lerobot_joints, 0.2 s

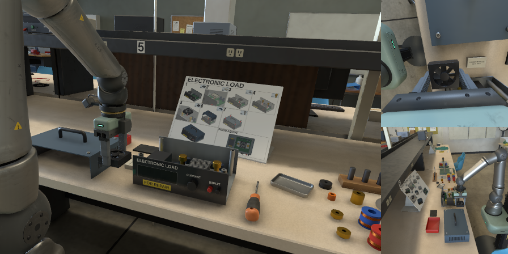R joints -4 -2 1 129 0 53 -85, 373 30 81, 0 0 -100, 100 -1 0, 67. Torso joints 442. Base. Camera -194 -362 388, 91 28 -30, 31 -95 6
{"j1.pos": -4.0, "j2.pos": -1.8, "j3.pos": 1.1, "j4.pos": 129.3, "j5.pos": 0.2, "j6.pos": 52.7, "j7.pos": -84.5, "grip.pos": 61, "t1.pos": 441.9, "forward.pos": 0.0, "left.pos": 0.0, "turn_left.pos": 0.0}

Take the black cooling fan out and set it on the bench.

{"j1.pos": -4.0, "j2.pos": -1.1, "j3.pos": 1.1, "j4.pos": 130.2, "j5.pos": 0.2, "j6.pos": 50.8, "j7.pos": -84.6, "grip.pos": 52, "t1.pos": 442.0, "forward.pos": -0.2, "left.pos": 0.0, "turn_left.pos": 0.0}
